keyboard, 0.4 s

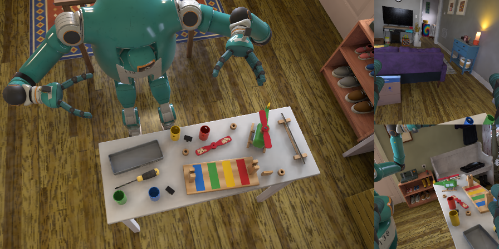R -301 862 531, 99 10 9, 6 22 -97, 126, tips 0 -75 146, 12 74 147, -12 74 147. L 202 713 525, -9 7 -99, -99 -8 9, 126, tips 0 75 145, 12 -74 147, -12 -74 147. Base. Camera 1238, 5 90 44, 100 -6 0

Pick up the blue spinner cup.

B 27 56 0.0
